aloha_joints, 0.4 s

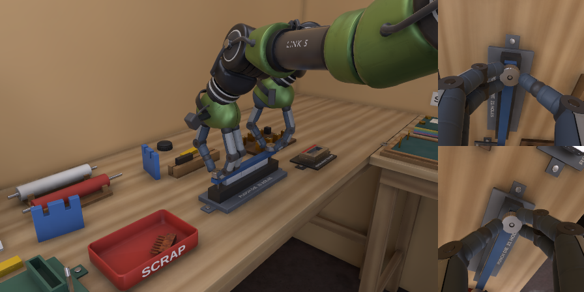R joints -14 3 80 13 -45 160, 523 -96 81, -1 0 -100, -88 -47 0, 16, tips 0 -18 145, 12 15 146, -12 16 146. L joints -20 3 79 -19 -47 -151, 524 87 81, 0 0 -100, 100 2 0, 16, tips 0 18 144, 12 -16 146, -12 -15 146. Torso joints 815. Base. Camera 121 535 368, 62 -69 -37, -75 -67 0
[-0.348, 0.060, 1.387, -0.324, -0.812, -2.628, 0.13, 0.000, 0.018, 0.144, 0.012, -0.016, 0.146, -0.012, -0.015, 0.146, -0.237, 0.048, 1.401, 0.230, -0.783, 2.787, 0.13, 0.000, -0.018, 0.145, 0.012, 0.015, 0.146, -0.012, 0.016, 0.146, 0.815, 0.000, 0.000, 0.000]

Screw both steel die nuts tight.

[-0.380, 0.082, 1.366, -0.492, -0.913, -2.322, 0.17, 0.000, 0.021, 0.145, 0.012, -0.019, 0.147, -0.012, -0.018, 0.146, -0.204, 0.063, 1.388, 0.412, -0.859, 2.480, 0.17, 0.000, -0.022, 0.145, 0.012, 0.018, 0.146, -0.012, 0.019, 0.147, 0.815, 0.000, 0.000, 0.000]
